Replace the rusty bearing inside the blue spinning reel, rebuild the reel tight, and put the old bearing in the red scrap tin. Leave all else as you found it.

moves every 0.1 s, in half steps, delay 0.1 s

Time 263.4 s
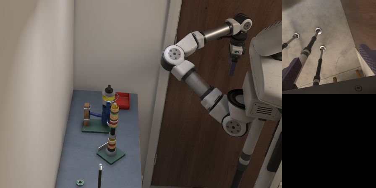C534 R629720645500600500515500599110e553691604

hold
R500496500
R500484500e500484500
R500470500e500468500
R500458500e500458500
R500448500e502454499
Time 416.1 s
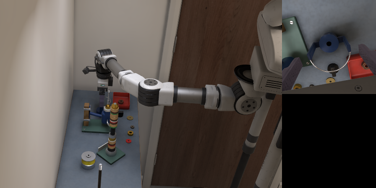C534 R483773637500600500497500600108e531706560

R500528500
R500514500
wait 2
R500500500500500500460
R500500500500500500460
R500500500500500500460
hold
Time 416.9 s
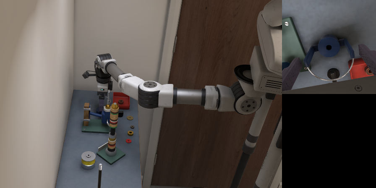C534 R483778637500600500497500600108e531709561

hold
R500500500500500500460
R500500500500500500490
R500500500500500500490
R500500500500500500490
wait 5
R500480500
R500456500
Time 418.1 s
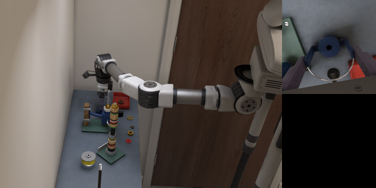C534 R483778637500600500497500600087e531709561

R499422498
R500396496e497454493
R502380490e500446487
R504378485e500444487
R507380477
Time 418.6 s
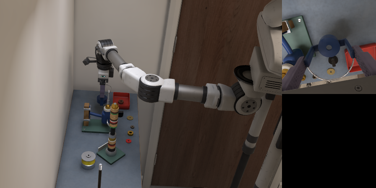C534 R483756636500600500497500600087e531699558

R510384466
R513390454
R517394443501502497500
R523408429
R525428419500502500500e523454424
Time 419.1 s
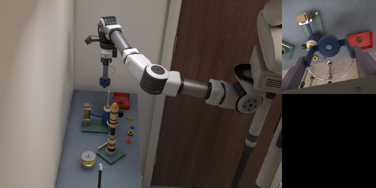C534 R486725625500600500498500600087e532684549

R521462430e526458430
R517498447e519480447
R509536473
R503562492
R500556500
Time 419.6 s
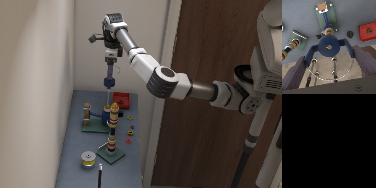C534 R491719610500600500499500600087e537677533

R500534500
R500514500
R500504500
hold
hold
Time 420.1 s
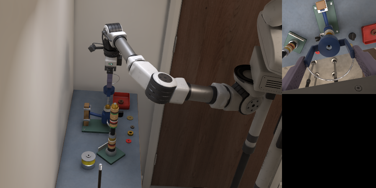C534 R491727610500600500499500600087e536681532

R500516500
R500536500
R499548498
R500550500
R500546500
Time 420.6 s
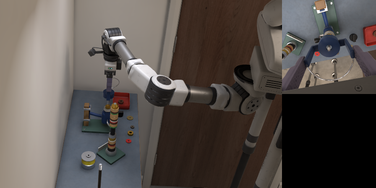C534 R491734610500600500499500600087e536684531

R500540500
R500530500
R500520500
R500512500
hold
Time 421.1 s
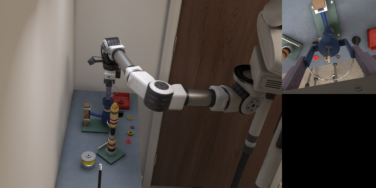C534 R491743610500600500498500600087e535689530

hold
hold
R500524500
R500546500
R500540500
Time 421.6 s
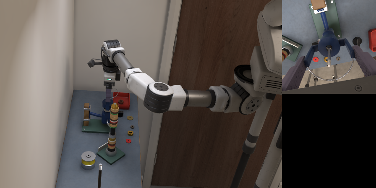C534 R491748610500600500498500600087e535690530

R500518500500502500521
hold
R500504500
hold
hold
